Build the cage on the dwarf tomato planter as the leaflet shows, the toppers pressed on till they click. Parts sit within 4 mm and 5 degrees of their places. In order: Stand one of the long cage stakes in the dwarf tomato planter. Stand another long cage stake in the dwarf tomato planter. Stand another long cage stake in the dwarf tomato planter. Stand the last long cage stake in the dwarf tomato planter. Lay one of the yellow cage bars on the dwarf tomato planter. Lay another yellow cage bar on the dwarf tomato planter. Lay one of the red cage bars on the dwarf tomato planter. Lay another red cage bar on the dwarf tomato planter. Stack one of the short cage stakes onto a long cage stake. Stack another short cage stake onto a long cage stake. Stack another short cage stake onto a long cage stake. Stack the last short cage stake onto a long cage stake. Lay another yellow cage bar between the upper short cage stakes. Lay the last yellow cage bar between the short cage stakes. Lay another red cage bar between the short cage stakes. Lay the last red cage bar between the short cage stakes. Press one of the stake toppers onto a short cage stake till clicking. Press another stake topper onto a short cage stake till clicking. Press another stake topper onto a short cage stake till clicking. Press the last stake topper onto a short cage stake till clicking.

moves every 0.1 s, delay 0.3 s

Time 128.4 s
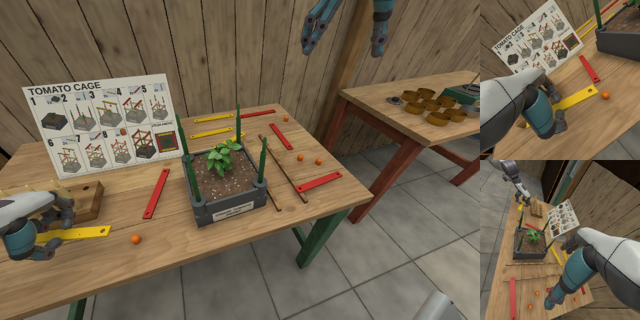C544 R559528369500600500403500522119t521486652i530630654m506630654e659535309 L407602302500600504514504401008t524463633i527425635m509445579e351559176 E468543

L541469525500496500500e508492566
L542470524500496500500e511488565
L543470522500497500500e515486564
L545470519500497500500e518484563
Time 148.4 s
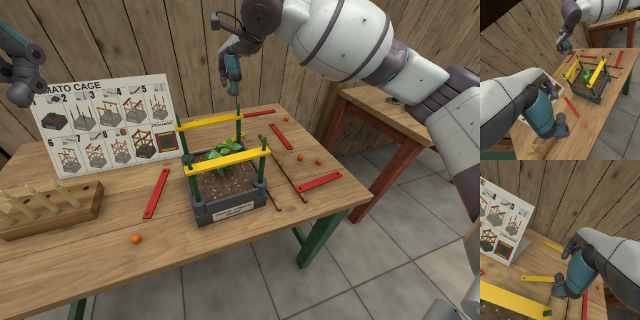C544 R494563397486599498468498595023t524528634i525588635m509555593e617550348 L441528294500600501478501402023t524472633i525411635m509446593e352519203 E468543

R519532543
R519531543502500499500
R519531543502500498500
R518532543502501498500
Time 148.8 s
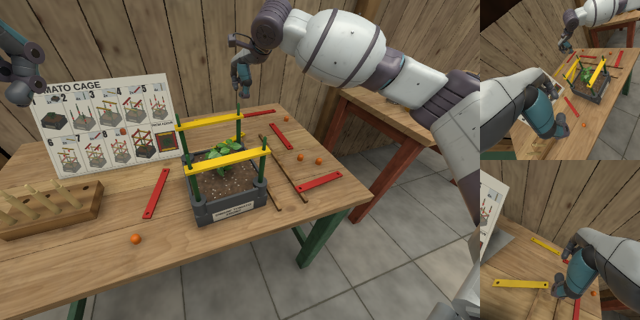C544 R504575419490599499468498595023t524528634i525588635m509555593e619552347 L441528294500600501478501402023t524472633i525411635m509446593e352519203 E468543

R518532544502501498500e493505503
R518532544502500498500e491505504
R518531543502500498500
R519533542502501497500
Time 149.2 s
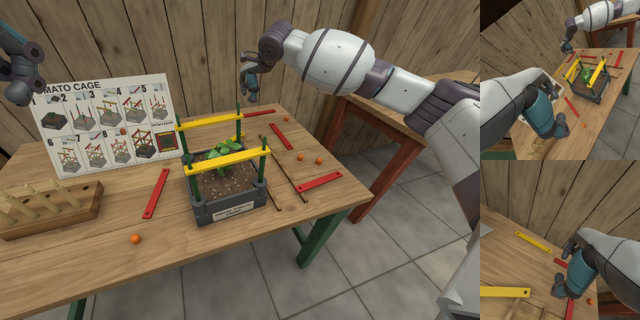C544 R513588438492600500468497595023t524528634i525588635m509555593e618556347 L441528294500600501478501402023t524472633i525411635m509446593e352519203 E468543

R519532543
R517531541502500498500
R513526533502500498500
R509519523
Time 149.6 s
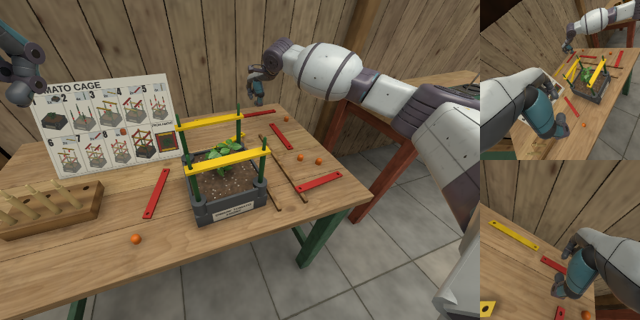C544 R521602457496600501468497595023t524528634i525588635m509555593e612560350 L441528294500600501478501402023t524472633i525411635m509446593e352519203 E468543

R505510512
hold
hold
hold
